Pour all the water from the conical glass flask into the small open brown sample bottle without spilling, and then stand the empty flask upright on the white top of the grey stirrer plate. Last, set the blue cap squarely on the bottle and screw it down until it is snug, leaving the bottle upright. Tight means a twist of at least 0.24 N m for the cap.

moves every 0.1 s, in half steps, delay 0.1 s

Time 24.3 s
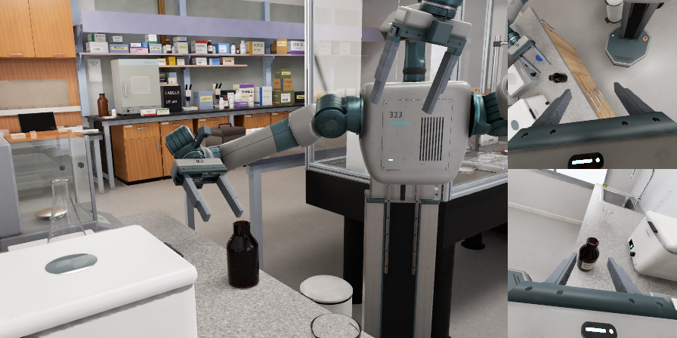C512 R475579482545556431422488439075e458570608 L565522463473593525596522520105e664470470

R430516554525446552500 L425606513536456530500e524620435
R428516553525444552500 L425606511536456532500
R424516551527444552500 L423606509538456533500
R422514551527446552500 L423604507538456531500
R422514553527446552500 L424604505536456530500
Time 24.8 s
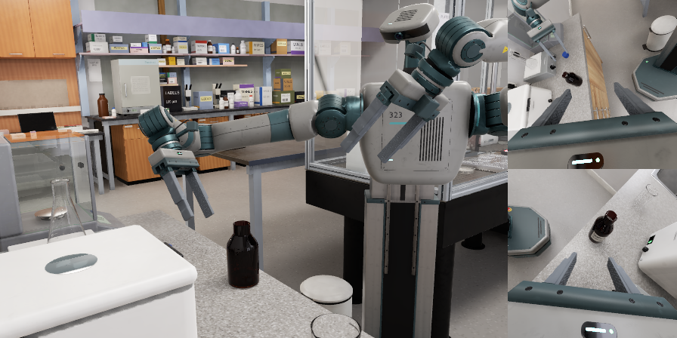C512 R459583493541583461459478411075e450549600 L548545465445576535577531556105e669494457

R420514553527446552500 L426604505536456530500e498608472
R418512551525446554500 L426604503536456530500e492614475
R419514549525446552500 L428604501536456530500e481614481
R429538541521454545500 L428604501536456530500
R442564534518462537500 L428606501534456530500
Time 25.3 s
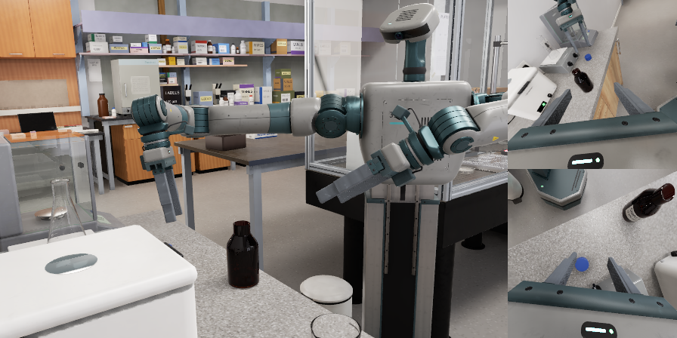C512 R442587504516598490504489401075e448534593 L531568466420552531548524584105e669517451

R464572524512476525500 L428606499534456530500
R483558513 L426604499534456530500
R498534506 L418596499530462526500
R502514502 L412582500525468522500
L420556503515480515500
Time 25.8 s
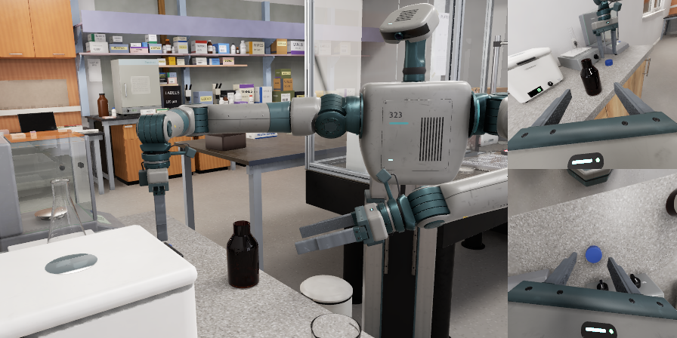C512 R434599508500600500523500403075e448533592 L515590465405527514516506598105e660546451

L438532504507488509500
L462512501
R504496502 L484502503
hold
hold
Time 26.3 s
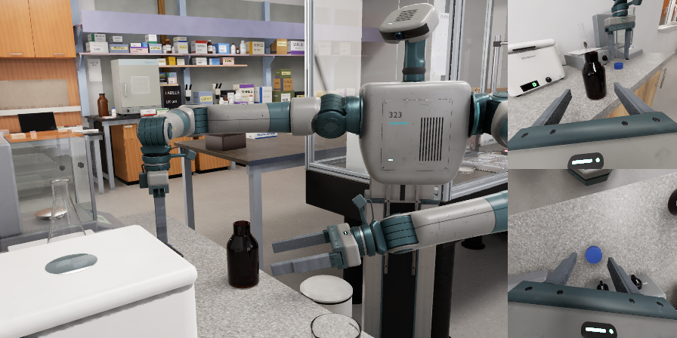C512 R434600508499600500523500403075e448533592 L502598466402520507507500600105e650560456

hold
hold
hold
L504496502
L504494502
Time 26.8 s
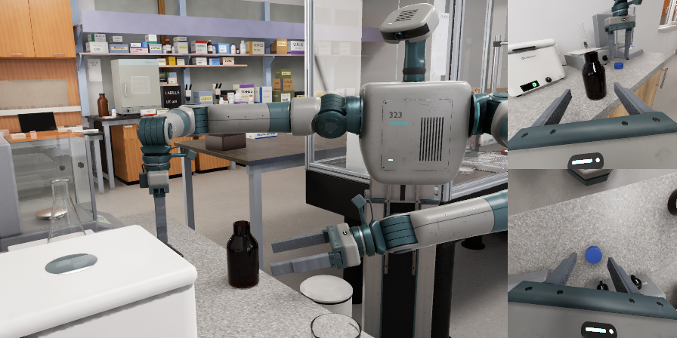C512 R434600508499600500523500403075e448533593 L502598466402520507507500600105e649560456

hold
hold
hold
R502518502 L487498509
R502538500 L469500514
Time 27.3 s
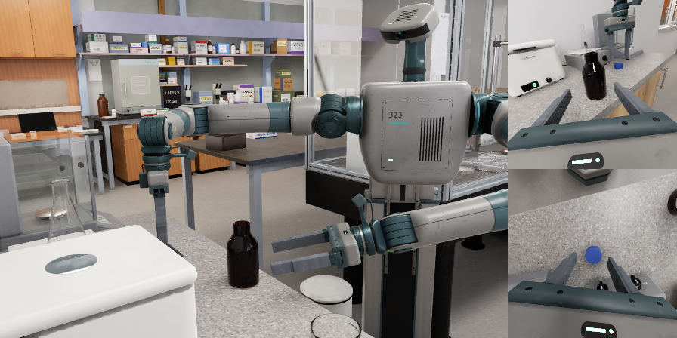C512 R434600508499600500523500403075e448533592 L502598466402520507507500600105e649559456

R502552498 L447506517
R502554498 L433510514
R504542498498500498500 L429512511
R504528500 L431512509
R504512500 L441510506
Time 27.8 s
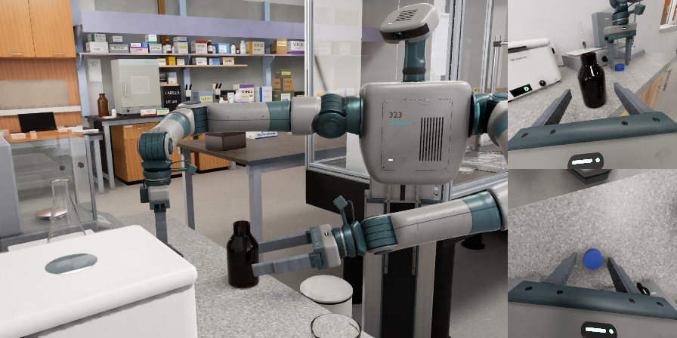C512 R434610507500600500523500403075e447532591 L491600468402520507507500600105e639562459

L454508505
L468504504
R504496502500500500460 L480502503498500500460
R504496502500500500460 L490500501498500498460
R502496502500500500460 L498498502500500498460
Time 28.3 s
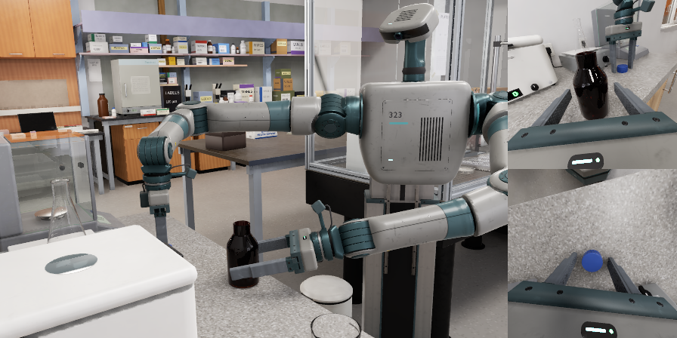C512 R434612507500600500523500403070e447532591 L481602469402520507507500600105e629566465

R502498504500500500460 L502496502500500500460
R502498504500500502490 L502496502500500500490
R504496504500500502490 L502496502500500500490
R504494502500500500490 L502496504500500500490
R502480502
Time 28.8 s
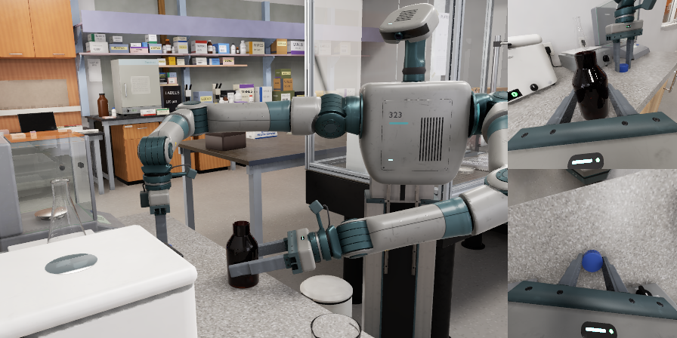C512 R434612507500600500523500403045e447532591 L480602469403521507507500600069e629566465

R504460498500498500500
R521430485500492500500 L504496502
R540410465500486500500
R562412436500474500500e502406432
R578424413500466500500e510386406
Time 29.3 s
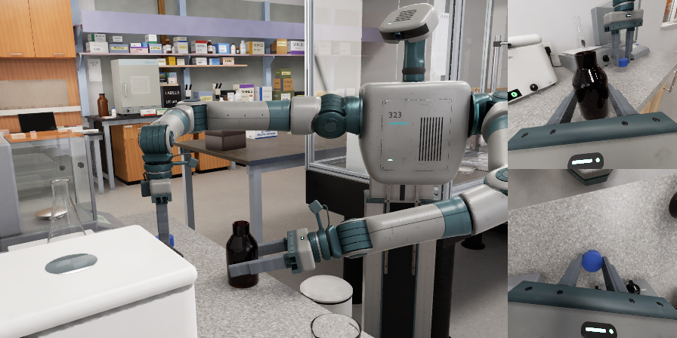C512 R438600503500600500528500404045e447524587 L480602469403521507507500600069e629566465

R585434397500460500500e519384389
R583432391500456500500e528394382
R583426391498456498500e534408384
R583422395498456498500e540420386
R589422400498456500500e543430395
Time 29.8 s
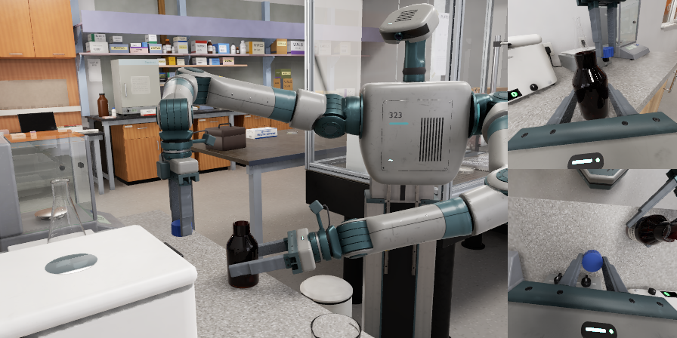C512 R453587483500600501553501415045e451505567 L480602469403521507507500600069e629566465

R594424406498456500500
R605440421498454500500
R610460439498454498500
R593484464500464498500
R565502482500476500500
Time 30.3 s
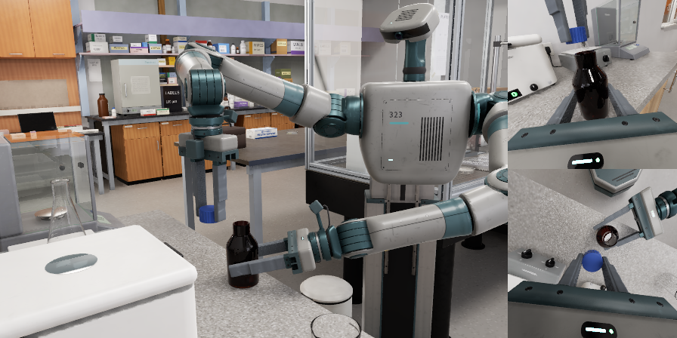C512 R473573464500600500578500437045e460491547 L480602469403521507507500600069e629566465

R536508494
hold
hold
hold
hold
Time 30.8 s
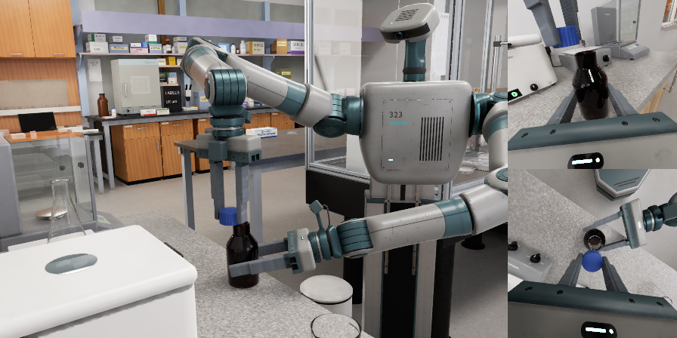C512 R481574461500600500584500446045e463490543 L480602469403521507507500600069e628565465

hold
hold
hold
hold
R506498506502498498500
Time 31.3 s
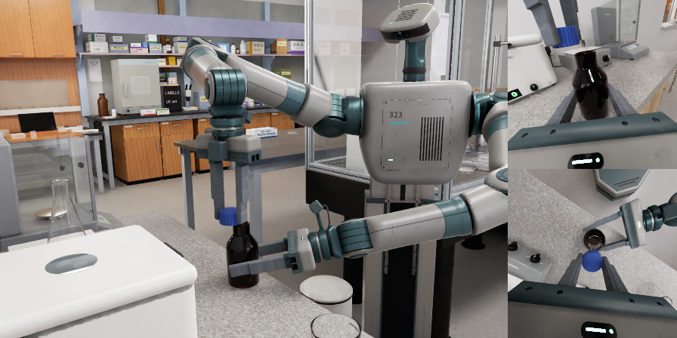C512 R481574461500600500584500446045e463490543 L480602469403521507507500600069e628566465

R509500513506498494500
R513504519513500491500
R517506523519500489500
R518508525523500485500
R517508523523500485500
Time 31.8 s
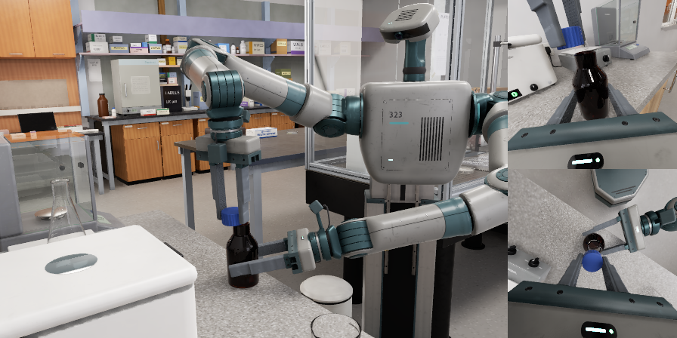C512 R483575464504600506584500446045e463490541 L480602469403521507507500600069e628565465

R515508521517500489500
R513508519508498495500
R511506517502488496500
R511506515498478496500
R509504513496470494500
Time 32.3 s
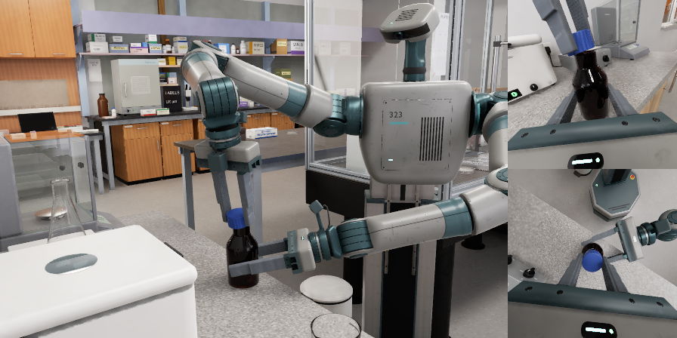C512 R485578467511598517585499448045e464492538 L480602469403521507507500600069e628565465

R507504509496468496500e492518501
R506502506492466497500
R504502504488466501500
R504500504482466505500
R504500504480466507500
